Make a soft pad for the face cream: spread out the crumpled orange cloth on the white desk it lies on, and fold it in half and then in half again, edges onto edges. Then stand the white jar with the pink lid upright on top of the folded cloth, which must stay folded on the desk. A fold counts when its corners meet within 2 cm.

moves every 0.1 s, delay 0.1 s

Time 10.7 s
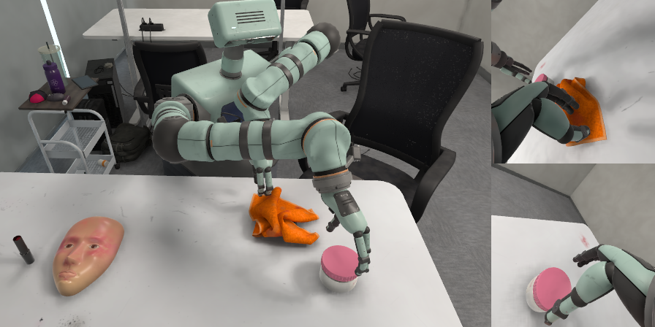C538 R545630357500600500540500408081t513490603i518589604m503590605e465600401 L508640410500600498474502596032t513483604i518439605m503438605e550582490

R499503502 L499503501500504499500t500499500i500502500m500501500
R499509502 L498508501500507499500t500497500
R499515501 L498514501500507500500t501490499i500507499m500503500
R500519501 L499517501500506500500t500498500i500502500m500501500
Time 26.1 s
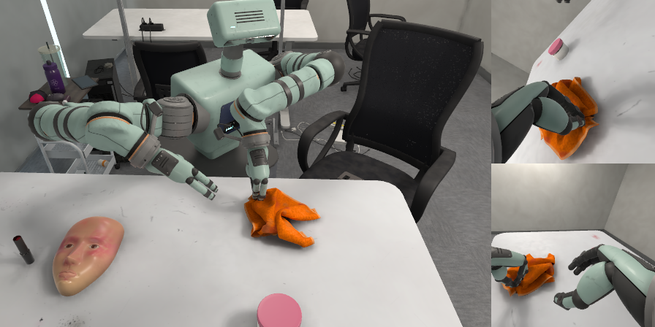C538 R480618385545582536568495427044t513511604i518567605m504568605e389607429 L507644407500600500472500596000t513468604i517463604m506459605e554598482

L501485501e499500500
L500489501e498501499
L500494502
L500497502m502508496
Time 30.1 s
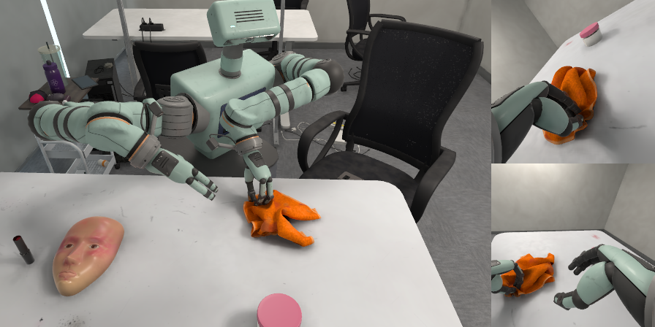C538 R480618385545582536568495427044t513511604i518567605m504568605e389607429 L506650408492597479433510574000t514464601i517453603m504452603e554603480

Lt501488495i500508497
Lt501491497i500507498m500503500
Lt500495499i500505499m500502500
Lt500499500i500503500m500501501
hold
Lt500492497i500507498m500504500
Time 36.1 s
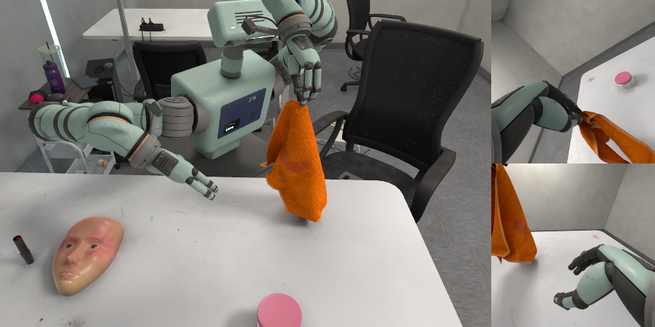C538 R480618385545582536568495427044t513511604i518567605m504568605e389607429 L527582406500598480452518586000t513463603i516452606m503461603e549575496

hold
hold
hold
hold
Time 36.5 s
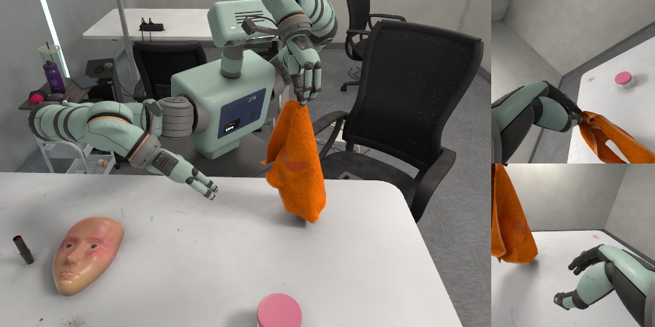C538 R480618385545582536568495427044t513511604i518567605m504568605e389607429 L527582406500598480452518586000t513463603i516452606m503461602e549575496

hold
hold
hold
hold
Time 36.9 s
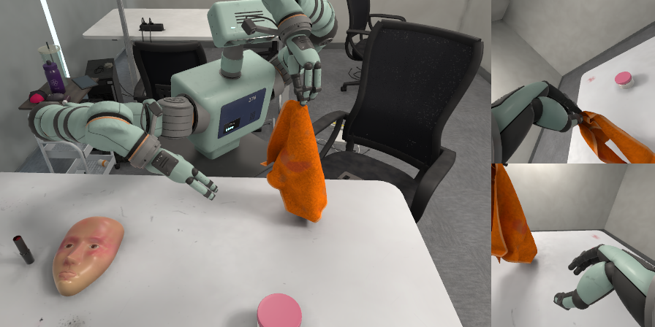C538 R480618385545582536568495427044t513511604i518567605m504568605e389607429 L527582406500598480452518586000t513463603i516452606m503461602e549575496

hold
hold
hold
R504498504503500500500t500504500i500496500m500496500
R509499507507501500500t500507500m500498500
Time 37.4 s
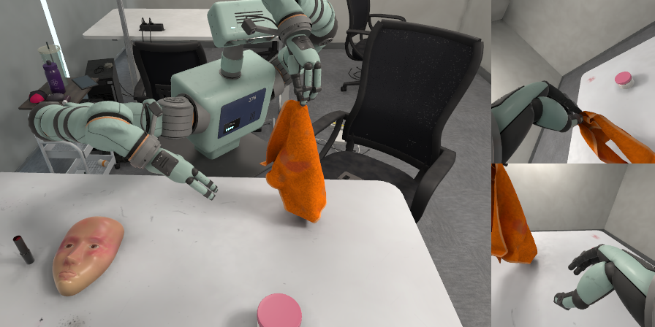C538 R480618385545582536568495427044t513511604i518567605m504568605e389607429 L527582406500598480452518586000t513463603i516452606m503461602e549575496

R514500510511501500500t500502500i500498500m500498500
R519501513514502499500t500504500i500497500m500498500
R522501515516502499500t500499500i500499500
R523501516517502499500
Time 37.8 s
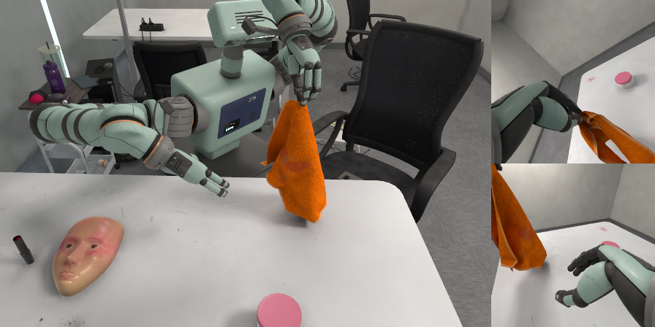C538 R487618390546573550567508426036t513516604i518563605m504565605e392606426 L527582406500598480452518586000t513463603i516452606m503461602e549575496

R523501516518502499500t500499500i500501500
R522502516517502499500
R522502516515502499500
R521502515513501499500
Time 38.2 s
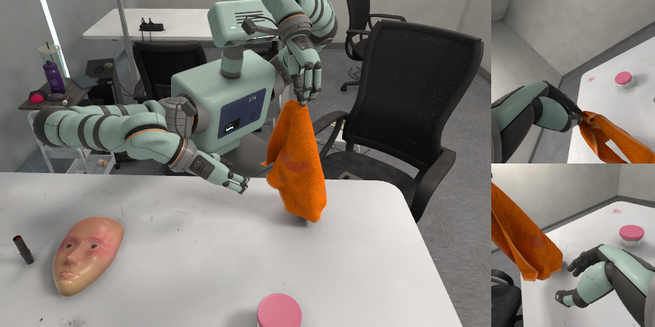C538 R496619396548559565565525428036t513515604i518563605m504564605e396605421 L527582406500598480452518586000t513463603i516452606m503461602e548574496

R518503515508501499500
R516504515504501500500
R515503515501500500500
R515504515
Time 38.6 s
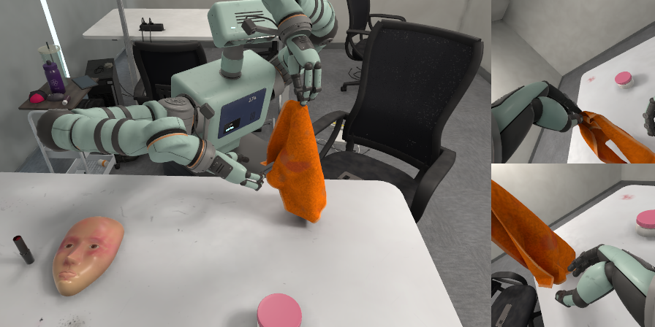C538 R505621403549550571564535432036t513515604i518564605m504564605e400605417 L527582406500598480452518586000t513463603i516452606m503461602e548574496

R515504515
R514503514
R511502511
R507501507
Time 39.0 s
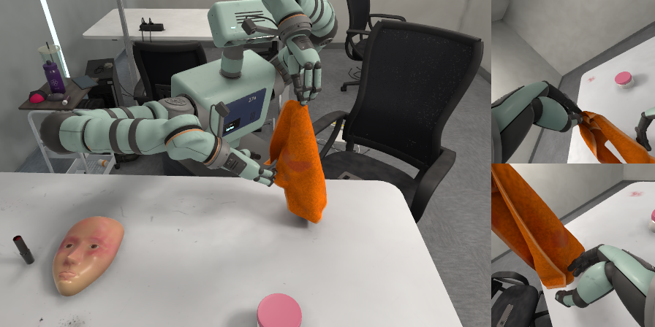C538 R511623409549550571564534432036t513515604i518564605m504564605e403605414 L527582406500598480452518586000t513463603i516452606m503461602e548574496

R503500504
hold
hold
hold
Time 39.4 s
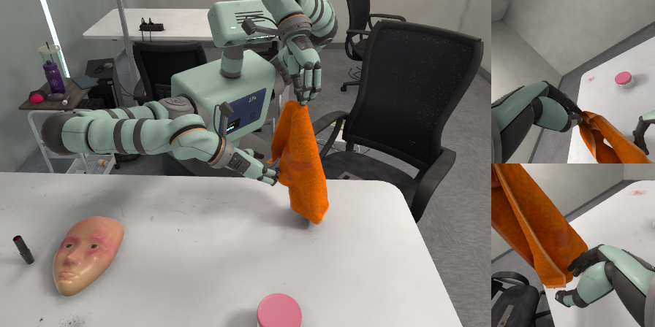C538 R512624410549550571564534432036t513515604i518564605m504564605e404605413 L527582406500598480452518586000t513463603i516452606m503461602e548574496

R500498502
hold
hold
hold
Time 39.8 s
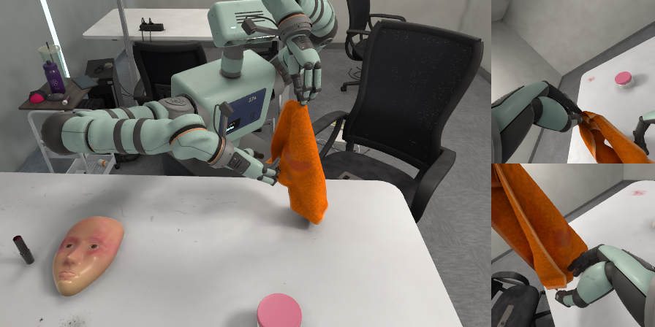C538 R512624410549550571564534432036t513515604i518564605m504564605e404605413 L527582406500598480452518586000t513463603i516452606m503461602e548574496

hold
hold
hold
hold
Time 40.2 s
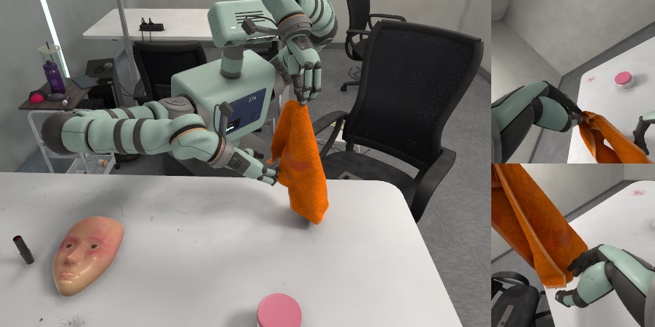C538 R512624410549550571564534432036t513515604i518564605m504564605e404605413 L527582406500598480452518586000t513463603i516452606m503461602e548574496

hold
hold
hold
hold
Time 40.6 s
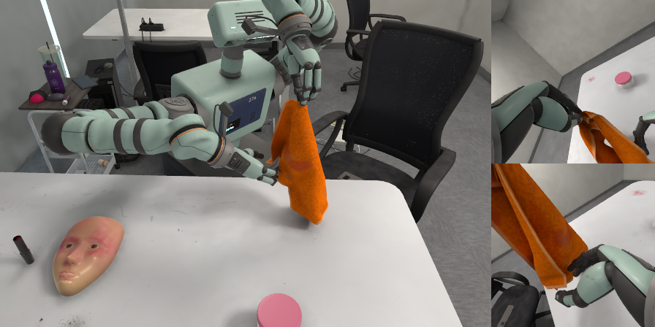C538 R512624410549550571564534432036t513515604i518564605m504564605e404605413 L527582406500598480452518586000t513463603i516452606m503461602e548574496

hold
hold
hold
hold
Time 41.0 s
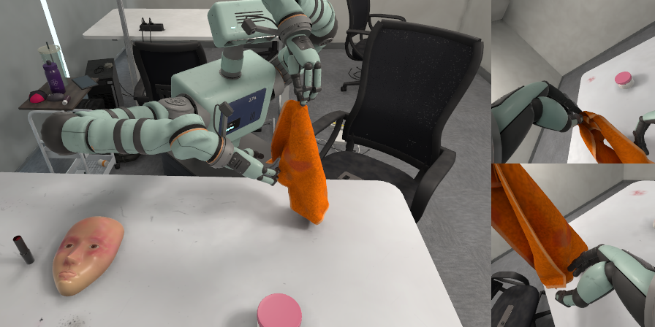C538 R512624410549550571564534432036t513515604i518564605m504564605e404605413 L527582406500598480452518586000t513463603i516452606m503461602e548574496

hold
R501498502t500505500i500495500m500495500
R502498502
R502498503i500495500m500495500
R502498504t500504500i500494500m500495500
R503498504t500504500i500495500m500495500
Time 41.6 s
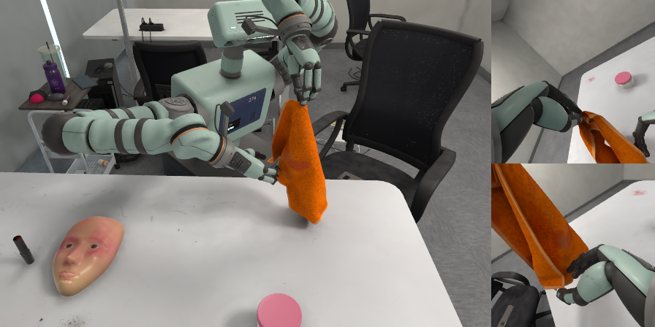C538 R513624410549550571564534432028t513519604i518559605m504559605e405605413 L527582406500598480452518586000t513463603i516452606m503461602e548574496

R504498505t500504500
R504499506t500502500m500499500
R504499505t501510498i500493498m500497499
Rt500501500i500498500m500499500
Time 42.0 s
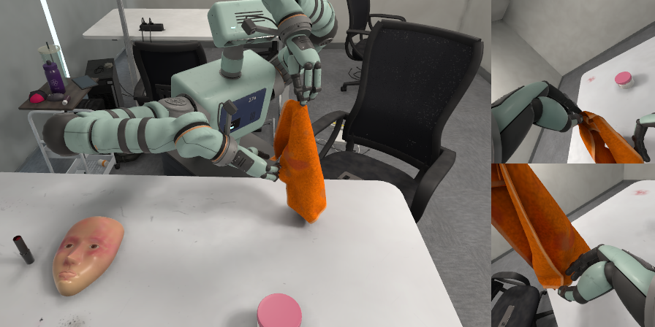C538 R514624411549550571564534432019t513523604i518554605m504555605e406605412 L527582406500598480452518586000t513463603i516452606m503461602e548574496

R501498503t500508498i500494498m500497499
Rt499497501i500503501m500501501
hold
R500498501
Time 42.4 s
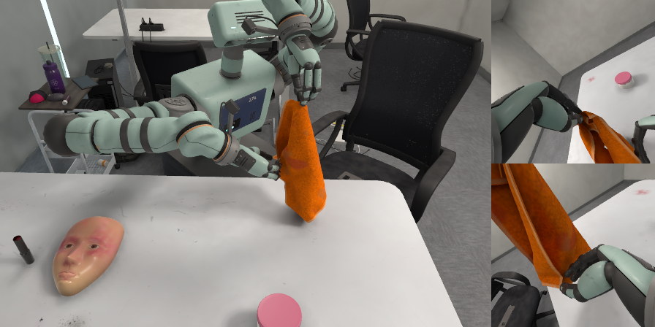C538 R515624412549550571564534432010t513529603i518550604m504553605e406605412 L527582406500598480452518586000t513463603i516452606m503461602e548574496

hold
Ri500501500
hold
hold
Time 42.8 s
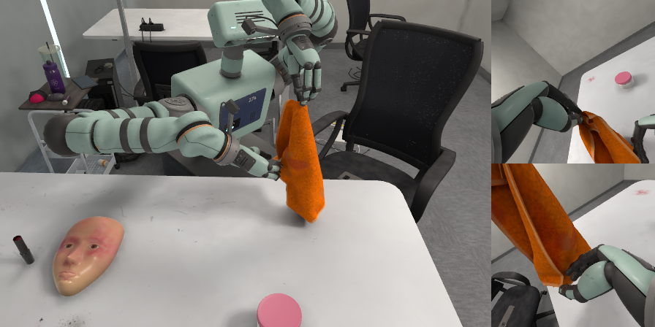C538 R515624412549550571564534432017t512525605i518554605m504554606e406605412 L527582406500598480452518586000t513463603i516452606m503461602e548574496

hold
hold
hold
hold
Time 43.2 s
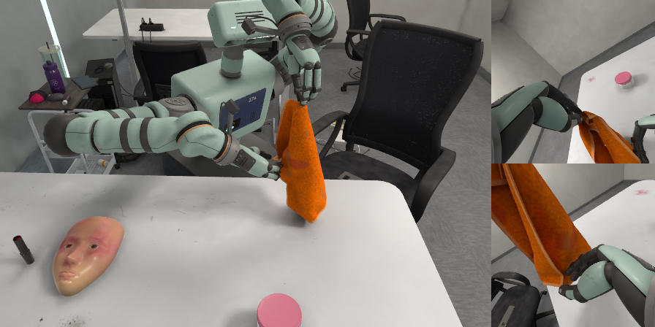C538 R515624412549550571564534432017t512525605i518554605m504554606e406605412 L527582406500598480452518586000t513463603i516452606m503461602e548574496

hold
hold
hold
hold
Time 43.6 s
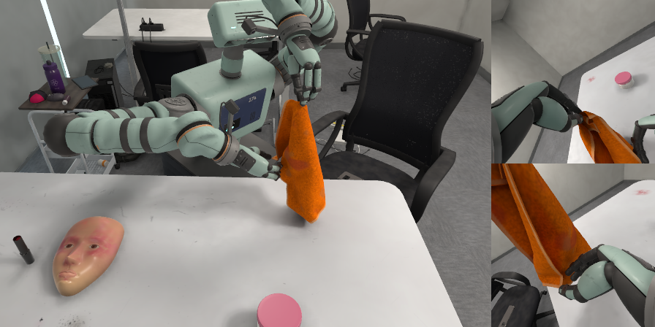C538 R515624412549550571564534432017t512525605i518554605m504554606e406605412 L527582406500598480452518586000t513463603i516452606m503461602e548574496

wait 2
R499497502496502499500t500497500i500503500m500503500
R498496502491505499500t500494500i500506500m500505500
R498496503488507499500i500505500
R497496503487508499500
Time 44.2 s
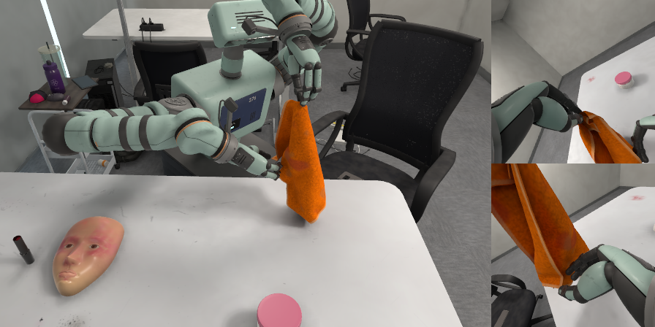C538 R515624412552554566562529427022t512522605i518556605m504556606e405605413 L527582406500598480452518586000t513463603i516452606m503461602e548574496

R497495503487508498500
R498495502487507498500
R498496502488507498500
R499496502490506499500
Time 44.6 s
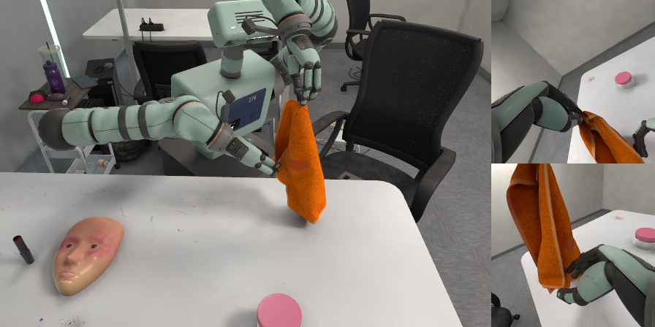C538 R514623412561564548553512416028t512519605i518559605m504559606e401604416 L527582406500598480452518586000t513463603i516452606m503461602e548574496

hold
R500498502498501500500
hold
hold
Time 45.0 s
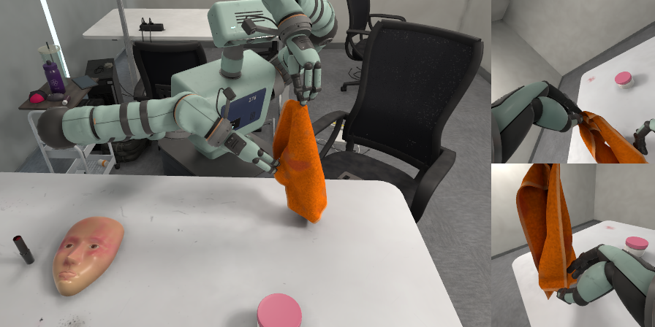C538 R514622411564567539549504413028t512519605i518559605m504559606e401604417 L527582406500598480452518586000t513463603i516452606m503461602e548575496

hold
hold
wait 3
R502499504498502500500t500504500i500497500m500497500
R503500506496505500500t500506500i500495500m500494500
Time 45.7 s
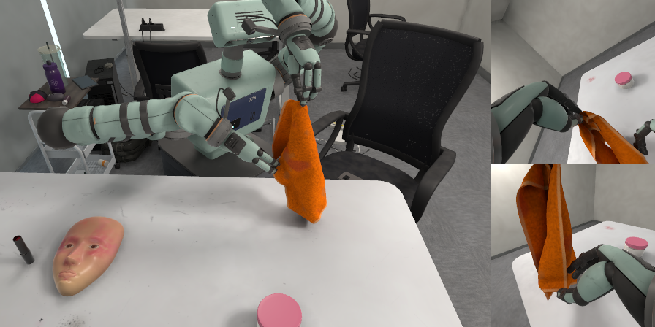C538 R514622411564567538549503413028t512519605i518559605m504559606e401604417 L527582406500598480452518586000t513463603i516452606m503461602e548575496

R504500507495506499500t500506500i500495500
R505499508495506499500t500502500i500499500m500499500
R505499508495506500500t501507499i500495499m500497499
R505499506495506500500t502514496i499491498m500495498
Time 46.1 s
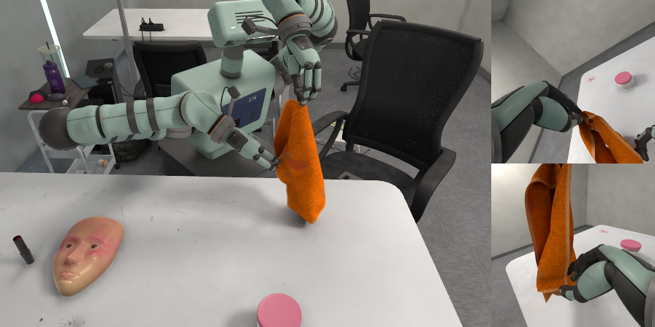C538 R515623413567569528541497409018t512524605i518555605m504554606e403604415 L527582406500598480452518586000t513463603i516452606m503461602e548575496

R503499504t502519493i499488496m500493497
R501498503499501499500t501514495m500494498
Rt500503499i500497499m500498499
Rt500502500
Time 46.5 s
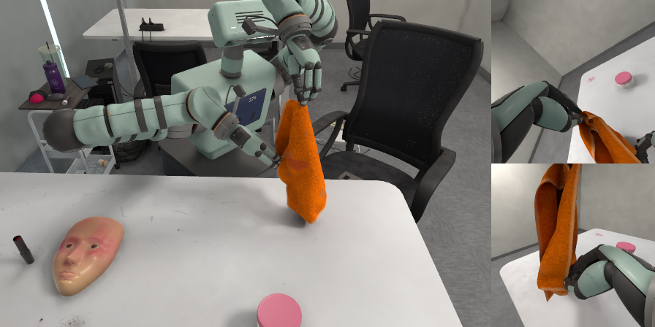C538 R517623414569569521536493407000t514537601i517547603m504548603e406603413 L527582406500598480452518586000t513463603i516452606m503461602e548575496

Rt501507498i500493498m500498500
Rt501508497
Rt501509496i500492497m500497499
Ri500491497m500497499
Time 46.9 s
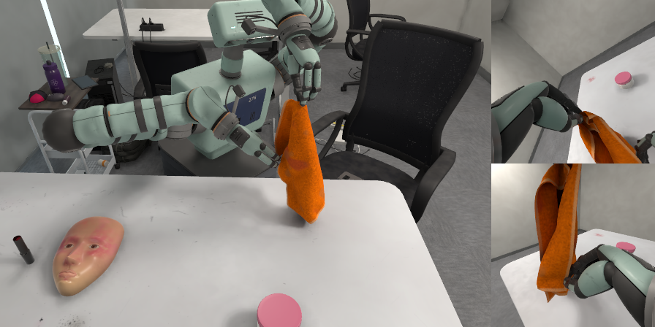C538 R517623414569569521536493407000t513538601i517547604m504546603e406603413 L527582406500598480452518586000t513463603i516452606m503461602e548575496

hold
hold
Rt502508497m500498500
hold
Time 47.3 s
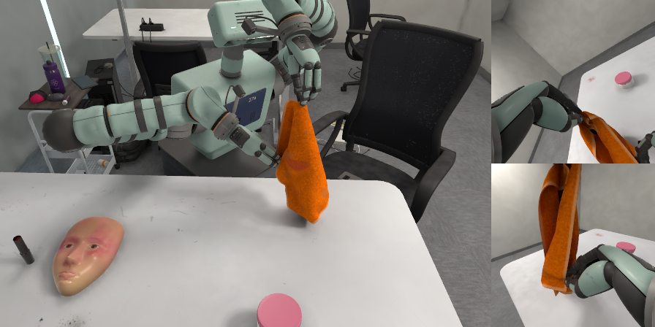C538 R517623414569569522536493407000t513539601i518545604m504545603e406603413 L527582406500598480452518586000t513463603i516452606m503461602e548575496

Ri499492497
Rt502509496m500497499
hold
Ri499492496
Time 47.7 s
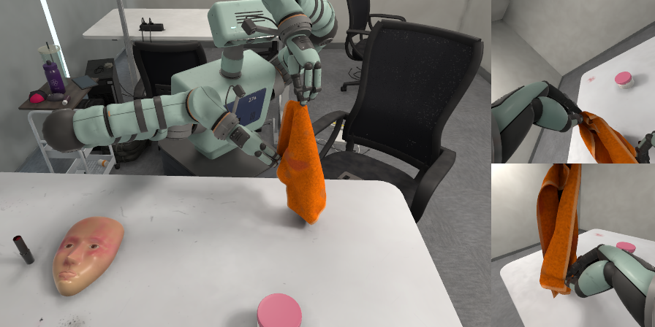C538 R517623414569569521536493407000t512539601i518545604m504544603e406603413 L527582406500598480452518586000t513463603i516452606m503461602e548575496

hold
hold
Ri499492497
hold
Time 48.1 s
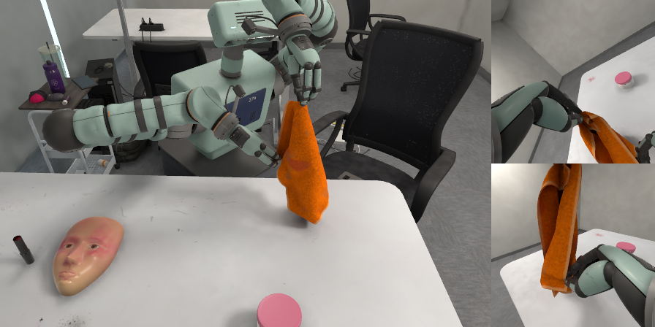C538 R517623414569569521536493407000t512540601i518544604m504544603e406603413 L527582406500598480452518586000t513463603i516452606m503461602e548575496

hold
Rt503510496
Rm500497499
hold
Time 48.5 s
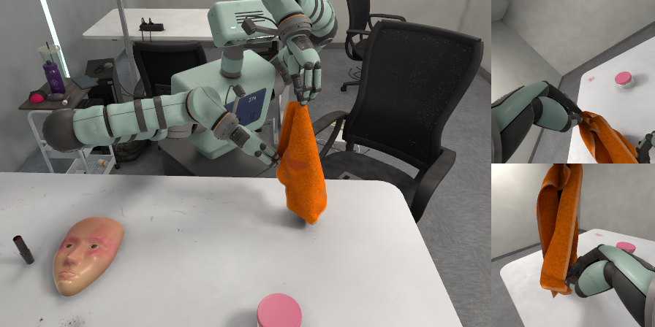C538 R517623414569569521536493407000t512539601i518544604m504544603e406603413 L527582406500598480452518586000t513463603i516452606m503461602e548575496

Ri499492496
Ri499491496
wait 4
Rt503508496i499492497m501498499
Rt502499500i500499499m500503501
Rt501488503i500508501m500509502
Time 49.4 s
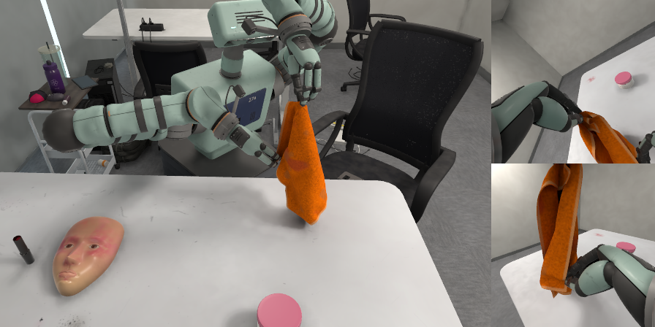C538 R517623414569569521536493407000t512539602i517544604m504543604e406603413 L527582406500598480452518586000t513463603i516452606m503461602e548575496

Rt501483503i500512501m500509501
Rm500510501
hold
hold
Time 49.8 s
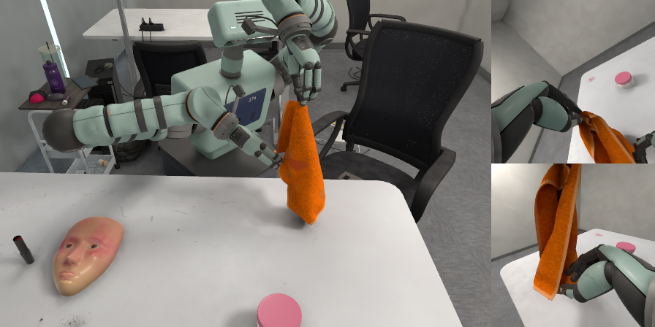C538 R517623414569569521536493407015t513526604i517554605m504552605e406603413 L527582406500598480452518586000t513463603i516452606m503461602e548575496

hold
R500498501
R502496500
R504495500499500500500
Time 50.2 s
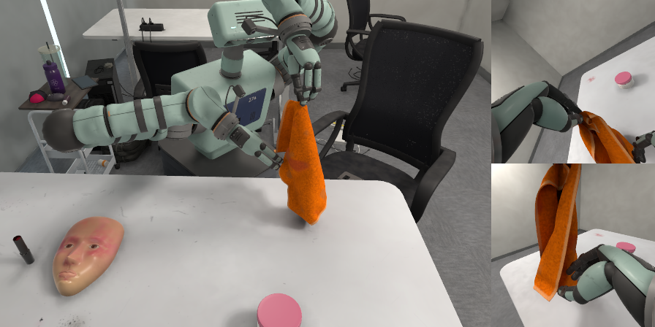C538 R517623414569569521536493407021t513522605i517556605m503556605e406603413 L527582406500598480452518586000t513463603i516452606m503461602e548575496

R504495500e506503494
R503496500499500500500
hold
R500498501
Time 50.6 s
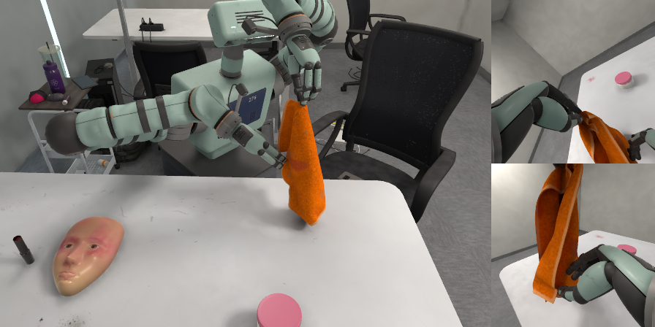C538 R518622413569569521536492407021t513522605i517556605m503556605e408604411 L527582406500598480452518586000t513463603i516452606m503461602e548574496

hold
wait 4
R499498503t500499500i500502500m500502500
R498497504
R496496505m500501500
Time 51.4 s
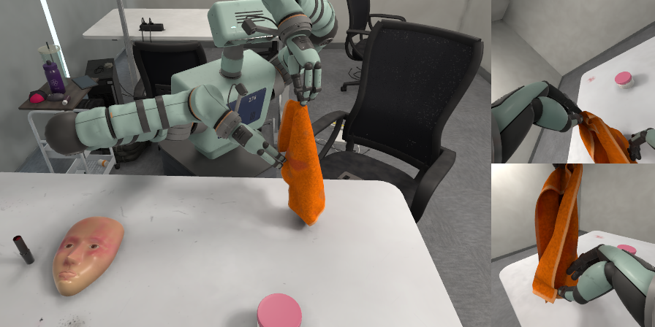C538 R518621414569569521536492407022t513522605i517557605m503557605e407604411 L527582406500598480452518586000t513463603i516452606m503461602e548574496

R496496505t500499500
R496497505
R497497504
hold
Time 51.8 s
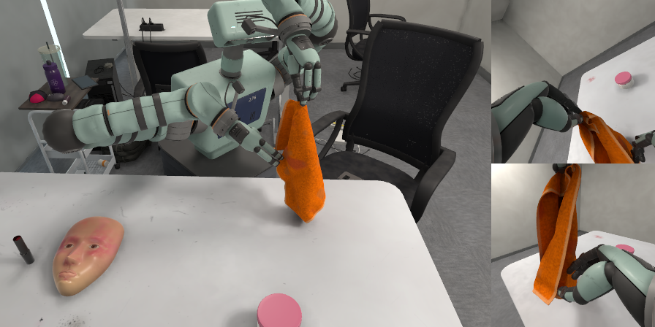C538 R516621415569569521536492407024t513521604i517558605m503558605e406604413 L527582406500598480452518586000t513463603i516452606m503461602e548574496

hold
R500498502
hold
hold
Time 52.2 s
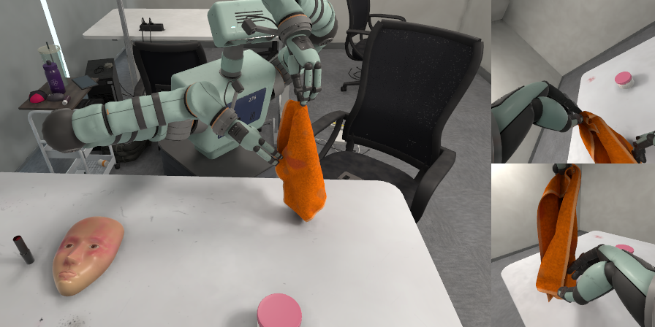C538 R516620415569569521536492407024t513521604i517558605m503558605e405604413 L527582406500598480452518586000t513463603i516452606m503461602e548574496

hold
hold
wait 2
R501498501
R501498499
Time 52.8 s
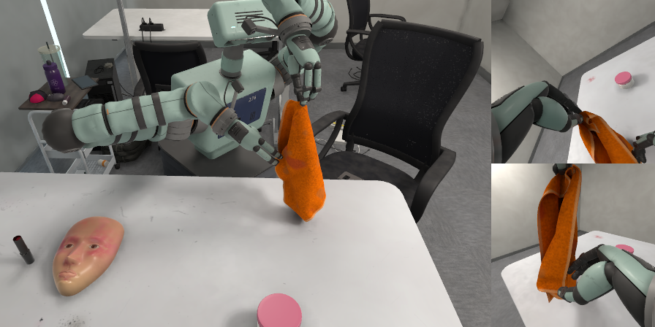C538 R516620415569569521536492407024t513521604i517558605m503558605e405604413 L527582406500598480452518586000t513463603i516452606m503461602e548574496

R501499498
R502499498
hold
hold
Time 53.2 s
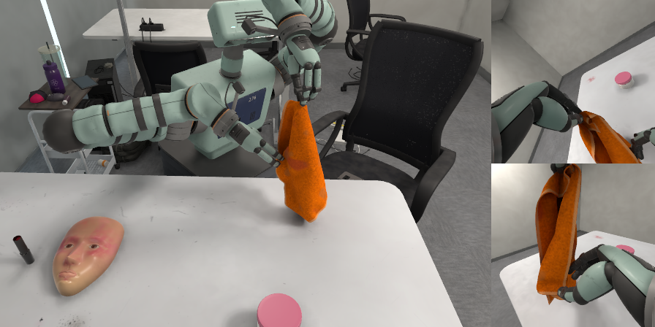C538 R517621414569569521536492407024t513521604i517558605m503558605e406604413 L527582406500598480452518586000t513463603i516452606m503461602e548574496

hold
hold
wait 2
R496498498
R491497493
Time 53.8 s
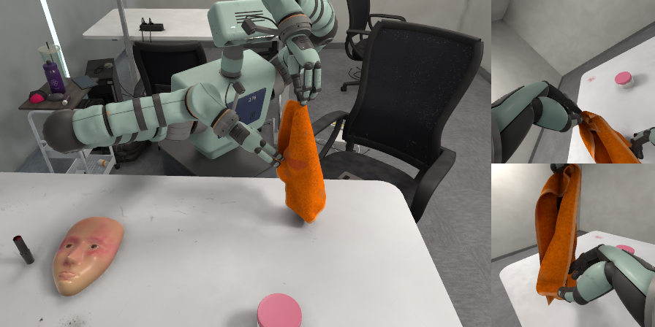C538 R517621414569569521536492407024t513521604i517558605m503558605e406604413 L527582406500598480452518586000t513463603i516452606m503461602e548574496

R485497489501500500500
R483498488504501500500t500498500i500502500m500502500
R486498490509502500500
R491499493513502500500
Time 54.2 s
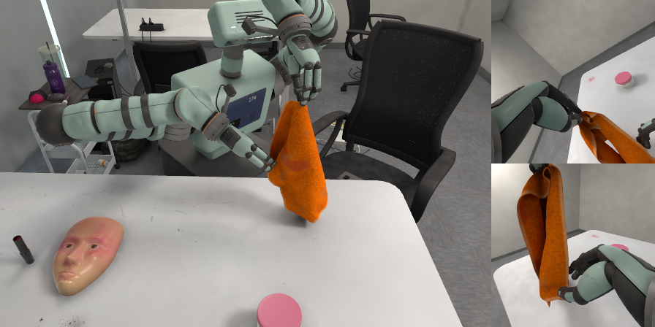C538 R511620409569569522536494407025t513521604i517558605m503558605e399603419 L527582406500598480452518586000t513463603i516452606m503461602e548574496

R495501496516502501500
R497502498518502501500
R497501498518503501500
R496500498518503501500
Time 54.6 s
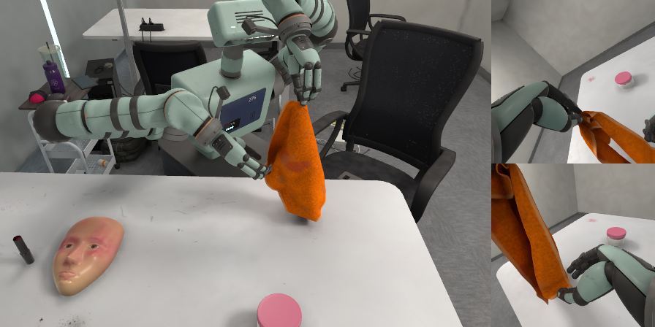C538 R508621406570562536533517407028t512519604i517560605m503559605e397603421 L527582406500598480452518586000t513463603i516452606m503461602e548574496

R496501499518503501500
R497502498518503501500
R497502498518502501500
R497501498518502501500
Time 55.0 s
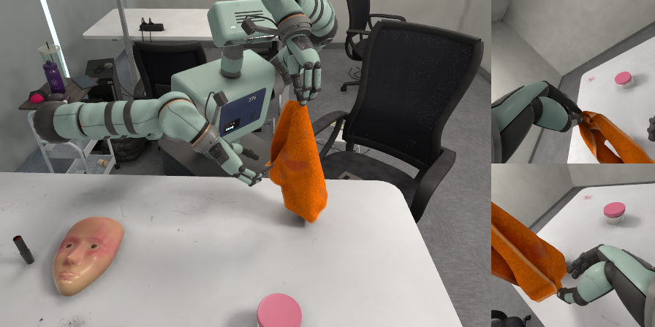C538 R507622406571553547529540413028t512519604i517560605m503559605e397603421 L527582406500598480452518586000t513463603i516452606m503461602e548574496

R497501499518503501500
R496502499518503501500
R496502499518503501500
R496501499518502501500
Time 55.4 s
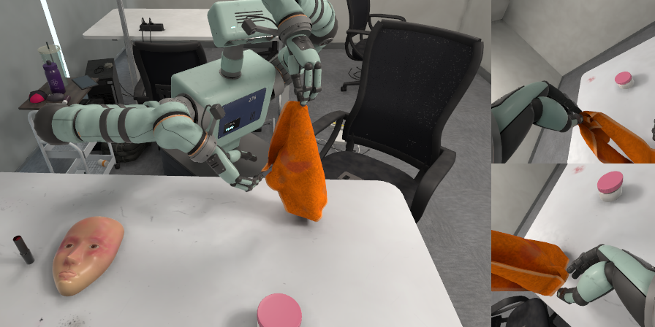C538 R505623404572539558525563426028t512519604i517560605m503559605e398603420 L527582406500598480452518586000t513463603i516452606m503461602e548574496

R497501499517502501500
R497501499516503501500
R497501499513502501500
R498500500508501500500e502505496
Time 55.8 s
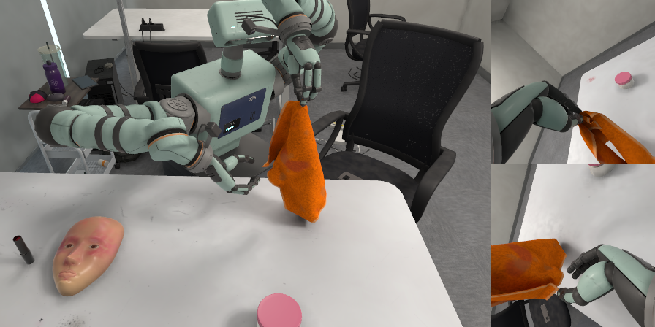C538 R504623403574522564521583448028t512519604i517560605m503559605e398604419 L527582406500598480452518586000t513463603i516452606m503461602e549574496

hold
R501498502501500500500
hold
R500499502
